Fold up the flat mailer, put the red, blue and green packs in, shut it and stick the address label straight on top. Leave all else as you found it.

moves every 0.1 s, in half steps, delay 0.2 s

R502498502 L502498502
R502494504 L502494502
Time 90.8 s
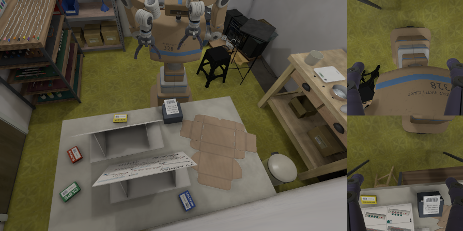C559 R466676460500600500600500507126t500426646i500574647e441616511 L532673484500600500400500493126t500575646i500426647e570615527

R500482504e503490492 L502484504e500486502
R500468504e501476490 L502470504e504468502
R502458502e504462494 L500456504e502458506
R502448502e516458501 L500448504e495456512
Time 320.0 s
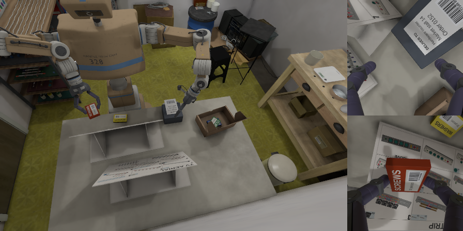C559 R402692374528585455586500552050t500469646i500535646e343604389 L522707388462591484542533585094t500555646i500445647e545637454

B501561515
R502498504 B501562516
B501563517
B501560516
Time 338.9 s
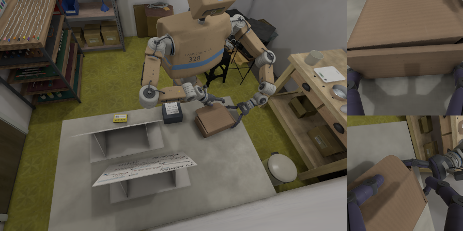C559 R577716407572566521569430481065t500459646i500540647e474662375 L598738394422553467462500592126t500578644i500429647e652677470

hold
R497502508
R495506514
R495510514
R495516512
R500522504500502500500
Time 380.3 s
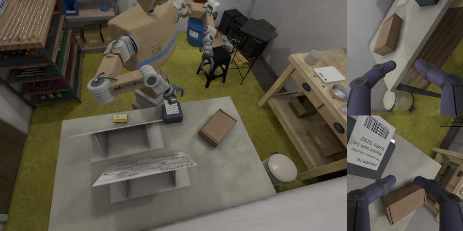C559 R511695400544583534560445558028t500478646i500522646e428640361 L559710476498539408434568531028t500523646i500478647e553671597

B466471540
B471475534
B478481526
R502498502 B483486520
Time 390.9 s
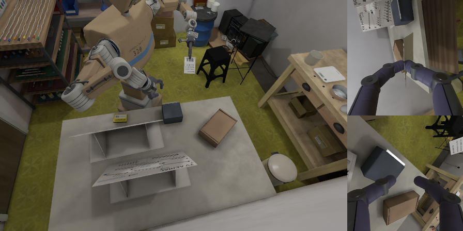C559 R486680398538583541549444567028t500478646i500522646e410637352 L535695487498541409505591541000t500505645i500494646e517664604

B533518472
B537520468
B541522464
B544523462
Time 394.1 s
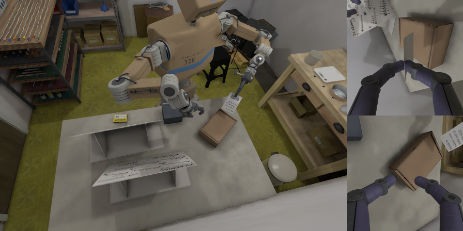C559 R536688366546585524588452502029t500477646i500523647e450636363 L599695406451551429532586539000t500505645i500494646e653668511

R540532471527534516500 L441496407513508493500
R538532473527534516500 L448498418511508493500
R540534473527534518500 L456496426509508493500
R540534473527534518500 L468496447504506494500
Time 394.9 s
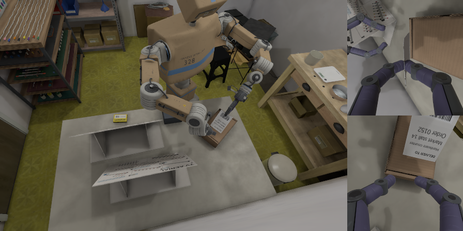C559 R554705352538583540580491441029t500477646i500523647e484638359 L580696375449564443544576547000t500505645i500494646e633656467

R513510493508512505500
R504504498504506502500
hold
hold
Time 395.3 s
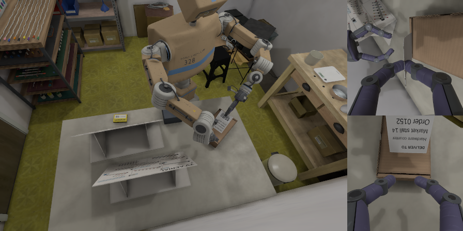C559 R557708349538582543574500433029t500477646i500523647e492639361 L580696375449564443544577547000t500505645i500494646e633655467

R500496506
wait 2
R499496508
R499496510 L502496504
hold
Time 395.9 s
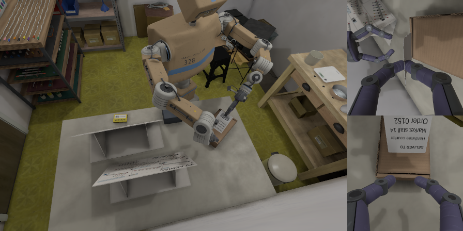C559 R558708349538582543574500433029t500477646i500523647e493639361 L580696375449564442544577547000t500505645i500494646e633655467

hold
hold
R500498506 L500502504
R499500508 L498510504
R501502510 L496518504
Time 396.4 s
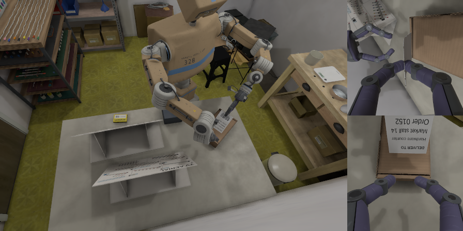C559 R558708350539582543574500433029t500477646i500523647e492639361 L581696375449564442544577547000t500505645i500494646e633655467

R503502510 L494524502
R505504512 L496530502
R507506517 L498532504
R509506517 L501530508
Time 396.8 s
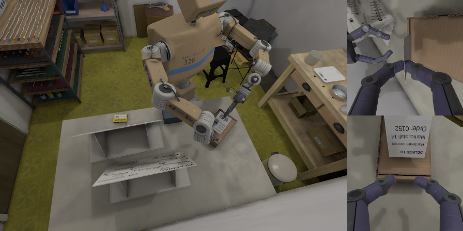C559 R558709351538582543574500433029t500477646i500523647e492640361 L580701374449564443544577547000t500505645i500494646e632659467

R509506517 L505530512
R509508517 L509528515500500502500
R509508517 L511530517
R509508517 L511530517
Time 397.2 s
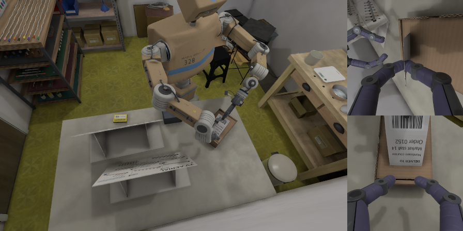C559 R560711353538582543574500433029t500477646i500523647e492642360 L580708375449564442544577547000t500505645i500494646e633663469

R507508515 L511530517
R505506512 L511528515
R503502510 L509526513
R503500508 L507518511
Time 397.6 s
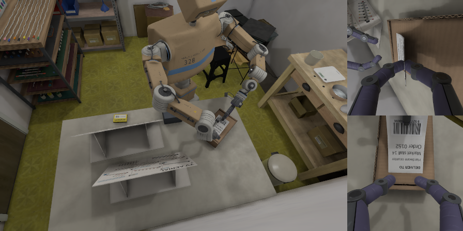C559 R562713355538582543574500433029t500477646i500523647e492644360 L582714378449564443544577547000t500505645i500494646e634667471

R501500508 L503510508
R505502512 L502504504
R509504517
R516508525 L500496504
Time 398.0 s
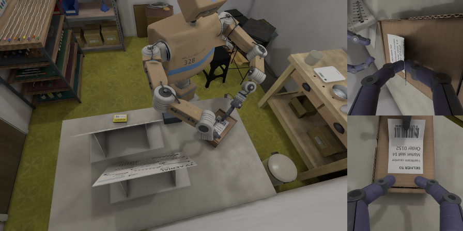C559 R563714356538582543574500433029t500477646i500523647e492645360 L584719380449564443544577547000t500505645i500494646e635670473

R524512532
R524516530
R520518526
R511518519
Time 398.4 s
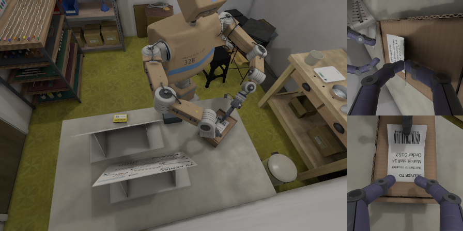C559 R567717360538582543574500433029t500477646i500523647e494647361 L584719380449564443544577547000t500505645i500494646e635670473

R503518512
R500518506
R500516504
R500512504
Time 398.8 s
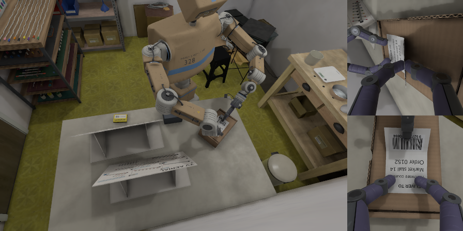C559 R570722364538582543574500433029t500477646i500523647e495651361 L584719380449564443544577547000t500505645i500494646e635670473

R498512504i500502501
R496512504
Ri500503502
hold
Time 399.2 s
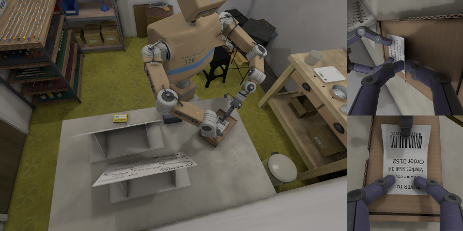C559 R570723364539581543574499433028t500476646i500521645e496652361 L584719380449564443544577547000t500505645i500494646e635670473

Ri500504503
Rt500500501 Lt500486493i500524486
Ri500505503 L500496502t500495498i500509496
L498494502t500501500i500499500
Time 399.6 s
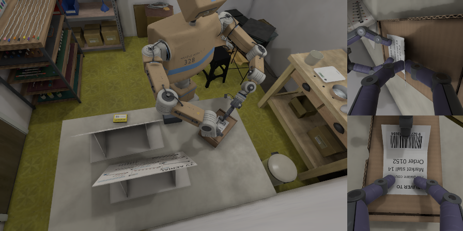C559 R570723364540581543574499433028t500476646i500521645e496652361 L584719380449564443544577547000t500505645i500494646e635670473

R496512506i500506503 L498492500t500503500i500497500
L496492498t500505500i500495500
Ri500507503 L496492498t500509500i500492500
Lt500510500
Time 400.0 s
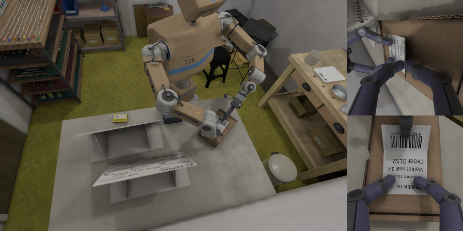C559 R570723364539581543574499433028t500477646i500521646e495652361 L584719379449564443544577547000t500507645i500492646e635669472

Ri500508504 L498494502t500509500
L500496502t500506500i500498500
Ri500509504 L502498504
L503498508
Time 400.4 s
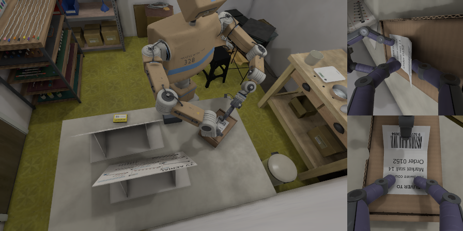C559 R570723364540581543574499433028t500477646i500521646e495652361 L583718379449564443544577547015t500517645i500485646e635669472

Rt500500499i500510504 L507496511t500499501
L513496517
Ri500511503 L517496519t500497500
R496512504500502504500i500511503 L516496521
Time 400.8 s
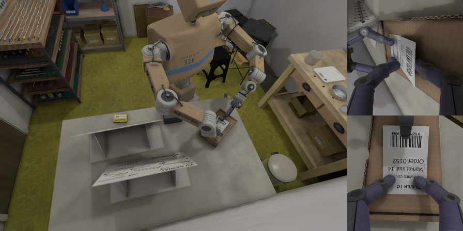C559 R570723364540581542574499433028t500477646i500521646e495652361 L584718380449564442544577546018t500520647i500485646e636669474

Ri500511503 L516496521t500497499
R492514501i500511503 L516498521
L516498521t500498499
L518496521
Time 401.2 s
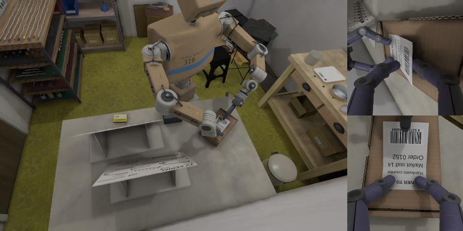C559 R571723364540581542574498433030t500477646i500523647e495652361 L586718382449564442544577546016t500517647i500485646e638670476

L520498524e517490517
Ri500508503 L520498526e518492521
L518498521
Ri500508503 L513498515
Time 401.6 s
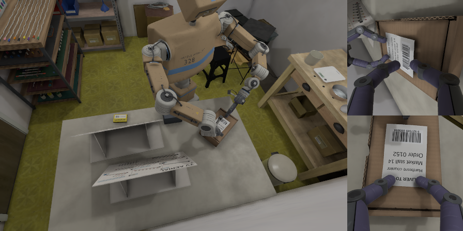C559 R570723364541581542574498433031t500477646i500524647e494652361 L590718387449564443544577547014t500515646i500485646e641669480

Ri500507503
L500498504
L500498502
hold
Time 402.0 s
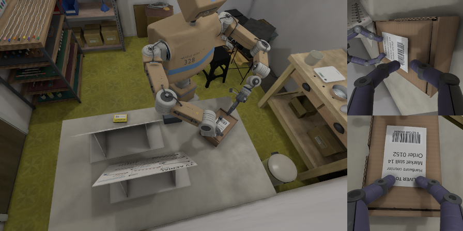C559 R571723364541581542574498433031t500477646i500524647e494652361 L593718390449564443544577547014t500515646i500485646e643669483

L500496502t500507500i500494500
Ri500507503 L505496508t500508500i500492500
L515494515
L524494524502502500500
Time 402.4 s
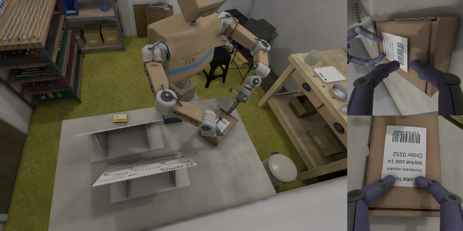C559 R571723364541581542574498433031t500477646i500524647e494652361 L594718390449564443544577547020t500519646i500483646e643669484

Ri500506502 L528498528502502502500
L520514522
L509532511
L498536498
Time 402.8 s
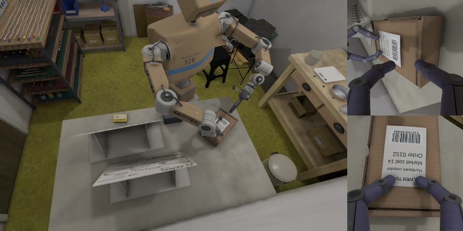C559 R571723364541581542574498433031t500477646i500524647e494652361 L599719396448564443543577547030t500523646i500477646e646669489

L491530491
R495512508i500505503 L489518491
R499512510 L490510495
R509512519 L494504498
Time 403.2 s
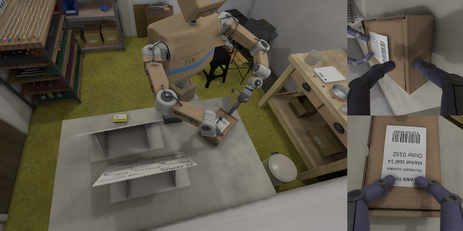C559 R571723364541581542574498433031t500477646i500524646e494652361 L599725395447564444543577547030t500523646i500477646e645672488

R516510529
R521510534
R521510534
R521510534
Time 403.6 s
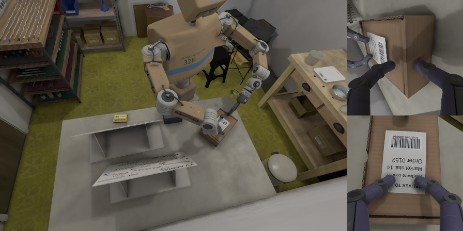C559 R573723367540582541573498432030t500477646i500523646e496652361 L598726394448564444543577547030t500523646i500477646e644673488

R521510534 Lt500501501
R523510538i500508504 Lt500500501
R525510540
R521512534
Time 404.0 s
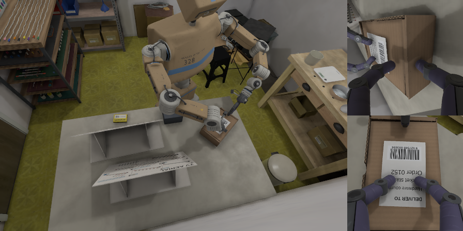C559 R578723372540582541573498432029t500477646i500522646e499653362 L598726394448564444544576547031t500525646i500477646e644673488

R520510532i500508503e527500512 Lt500499501
R520510532
R521510534i500509503 Lt500498501
R519510534
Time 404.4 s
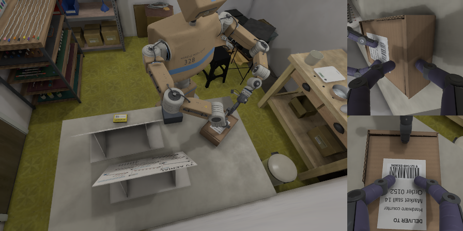C559 R583723377540582541573498432029t500477646i500522647e503653364 L599726394448564444544576548031t500525646i500477646e644672488

R516510529 Lt500498500
R510510521
hold
R496500506 L496494500
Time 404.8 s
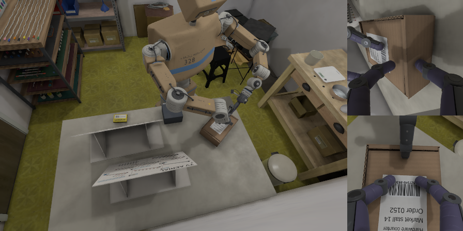C559 R588723383540582541573498432030t500477646i500523647e507654366 L599726395448564444544576547030t500524646i500477646e644672488

R490486501 L500490504
R481468488 L505482510
R470452474i500498499 L513474519
R457450461i500494498 L516466523t500500499
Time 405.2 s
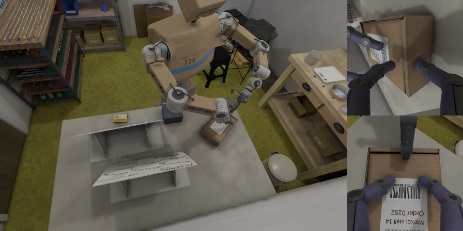C559 R587721382539582542574499432036t500477646i500529649e507653366 L599725395448564444543577547030t500523647i500477646e645672488

R448454450i500494498 L516458523
R444458443i500496498 L513450519
R440460441 L511444517t500501500
R442460443 L509444515500500498500
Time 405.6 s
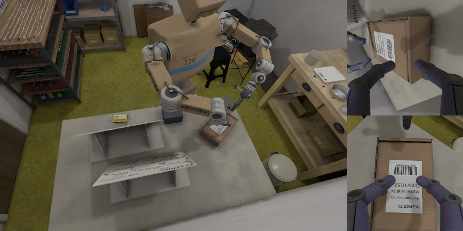C559 R578711372539582542574499432032t500477646i500525647e500647363 L603718399448564443543577547029t500523646i500477646e648669493

R444460445e482456499 L505444510
R446462448e488454503 L503450508
R450464450e498460506 L503460508
R463472463e506470506 L502470506
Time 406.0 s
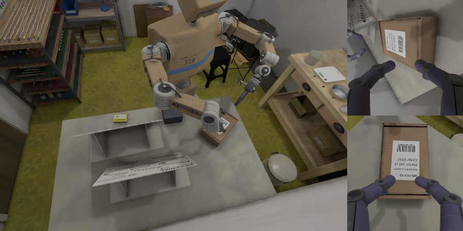C559 R566703359539582542574499432030t500477646i500523646e493640361 L605706402449564443544577547030t500523646i500477646e650663496

R477484480e506480504 L500482504498500500500
R489492493
L500496502
hold
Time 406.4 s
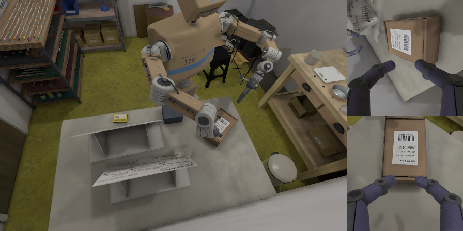C559 R559698351539582542574500432030t500477646i500523646e490633362 L605701402449564443544577546030t500523646i500477646e651660496

hold
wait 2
R496498504
R496500504 L498498502
hold
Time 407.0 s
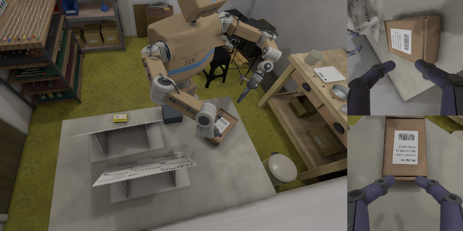C559 R559698351539582542574500432030t500477646i500523646e491632362 L605701402449564443544577546030t500523646i500477646e651660496

L498498502
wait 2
R505508510
R513524519
R524544530
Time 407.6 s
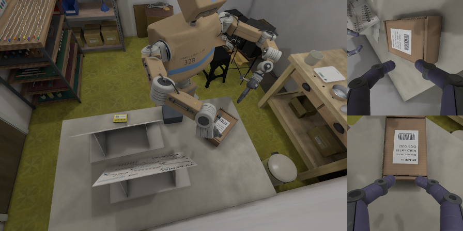C559 R559698351539582542574500432030t500477646i500523646e490632362 L605701402449564443544577546030t500523646i500477646e651660496

R533560541
R537564543
R533564541
R522554530
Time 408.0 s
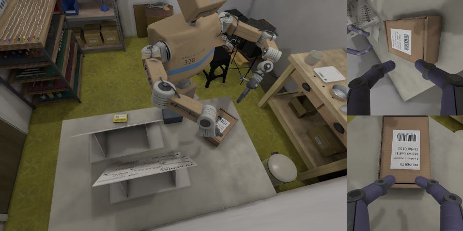C559 R564708357539582542574500433030t500477646i500523646e492639361 L605701402449564443544577546030t500523646i500477646e651660496

R513542519
R505532510
R500524504
R498512502
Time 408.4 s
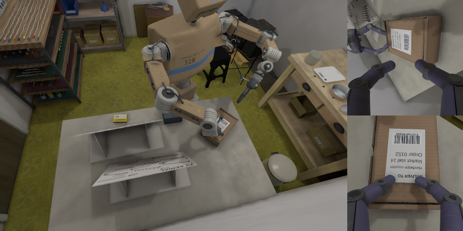C559 R570721363539582542574500433030t500477646i500523646e495649361 L605701402449564443544577546030t500523646i500477646e651660496

R494504502i500501501
R492488499
R488464495i500501502
R481436484
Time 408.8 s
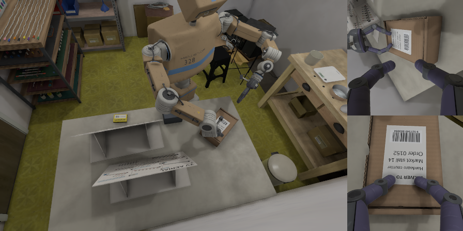C559 R570723363539582542574499433029t500477646i500523646e495649361 L605701402449564443544577546030t500523646i500477646e651660496

R472420476
R466416471i500499500e494440506
R466422471
R476442478
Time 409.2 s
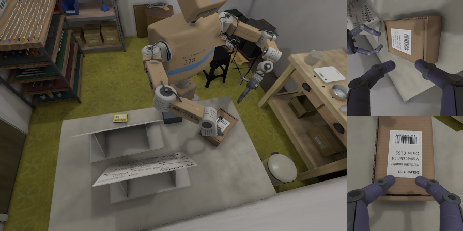C559 R567712359539582542574499432030t500477646i500523647e493643361 L605701402449564443544577546030t500523646i500477646e651660496

R483462485
R490480495
hold
hold
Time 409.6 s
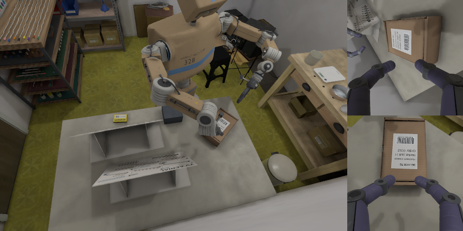C559 R561698353539582542574500432030t500477646i500523647e491633362 L605701402449564443544577546030t500523646i500477646e651660496

hold
hold
hold
hold
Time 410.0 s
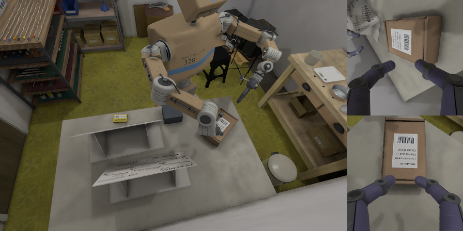C559 R561698353539582542574500432030t500477646i500523647e491633362 L605701402449564443544577546030t500523646i500477646e651660496

hold
hold
hold
hold
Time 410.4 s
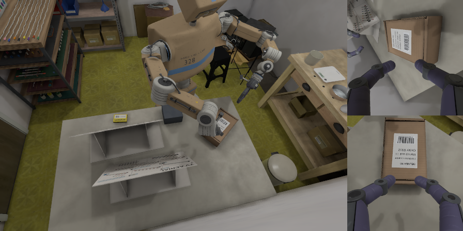C559 R561698353539582542574500432030t500477646i500523647e491633362 L605701402449564443544577546030t500523646i500477646e651660496

done
